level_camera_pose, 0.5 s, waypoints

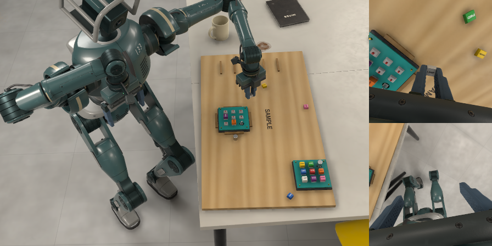R -270 1076 983, 0 100 0, -75 0 -66, 110. L 156 1380 1321, 1 100 0, 87 0 49, 17. Base. Camera 1450, -6 76 65, 100 8 0
R433769496500600500425500434110 L539845580501600500587500549017 B500500500

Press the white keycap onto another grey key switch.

L528845574500600499589500454000
